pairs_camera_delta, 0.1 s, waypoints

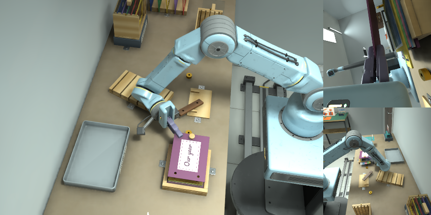R 54 86 1183, 55 72 -43, -1 52 86, 2. Camera 1859, 3 -62 -78

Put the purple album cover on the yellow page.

position x=+0 y=+6 z=+8 rotation rx=+1.0 ry=+0.1 rz=-0.1 grip=-2
